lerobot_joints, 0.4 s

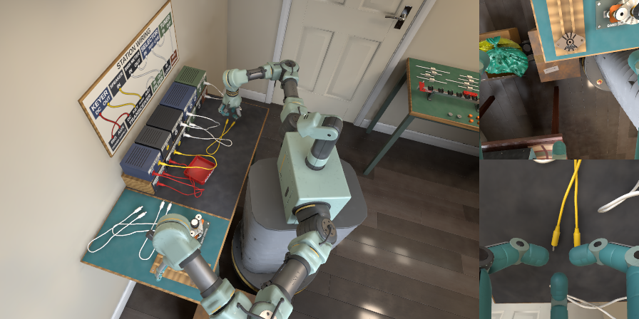R joints 104 101 -99 123 129 -117 113, 274 -505 97, 0 0 -100, 62 -78 0, 24, tips 0 -20 133, 17 10 133, -18 10 133. L joints 120 48 -93 97 -118 136 -89, 458 281 310, 0 0 -100, 0 -100 0, 142, tips 0 82 147, 71 -41 147, -71 -41 147. Torso joints 261. Base. Camera 352 508 1190, -8 -55 -83, -100 6 5
{"right_j1.pos": 104.1, "right_j2.pos": 100.6, "right_j3.pos": -99.3, "right_j4.pos": 122.8, "right_j5.pos": 129.3, "right_j6.pos": -116.9, "right_j7.pos": 113.2, "right_grip.pos": 17, "right_thumb_x.pos": 0.0, "right_thumb_y.pos": -20.0, "right_thumb_z.pos": 132.7, "right_index_x.pos": 17.2, "right_index_y.pos": 9.7, "right_index_z.pos": 132.9, "right_middle_x.pos": -17.6, "right_middle_y.pos": 10.3, "right_middle_z.pos": 132.8, "left_j1.pos": 120.4, "left_j2.pos": 48.4, "left_j3.pos": -93.1, "left_j4.pos": 97.0, "left_j5.pos": -117.9, "left_j6.pos": 135.8, "left_j7.pos": -89.4, "left_grip.pos": 100, "left_thumb_x.pos": 0.0, "left_thumb_y.pos": 82.0, "left_thumb_z.pos": 146.6, "left_index_x.pos": 71.1, "left_index_y.pos": -41.0, "left_index_z.pos": 146.5, "left_middle_x.pos": -71.1, "left_middle_y.pos": -41.0, "left_middle_z.pos": 146.5, "t1.pos": 261.0, "forward.pos": 0.0, "left.pos": 0.0, "turn_left.pos": 0.0}

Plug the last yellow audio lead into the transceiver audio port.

{"right_j1.pos": 104.2, "right_j2.pos": 100.5, "right_j3.pos": -99.5, "right_j4.pos": 121.8, "right_j5.pos": 129.2, "right_j6.pos": -116.9, "right_j7.pos": 94.8, "right_grip.pos": 17, "right_thumb_x.pos": 0.0, "right_thumb_y.pos": -20.5, "right_thumb_z.pos": 132.7, "right_index_x.pos": 16.9, "right_index_y.pos": 10.2, "right_index_z.pos": 133.3, "right_middle_x.pos": -17.4, "right_middle_y.pos": 10.1, "right_middle_z.pos": 133.0, "left_j1.pos": 120.4, "left_j2.pos": 48.4, "left_j3.pos": -93.1, "left_j4.pos": 97.0, "left_j5.pos": -117.9, "left_j6.pos": 135.8, "left_j7.pos": -89.4, "left_grip.pos": 100, "left_thumb_x.pos": 0.0, "left_thumb_y.pos": 82.0, "left_thumb_z.pos": 146.6, "left_index_x.pos": 71.1, "left_index_y.pos": -41.0, "left_index_z.pos": 146.5, "left_middle_x.pos": -71.1, "left_middle_y.pos": -41.0, "left_middle_z.pos": 146.5, "t1.pos": 261.0, "forward.pos": 0.1, "left.pos": 0.0, "turn_left.pos": 0.0}
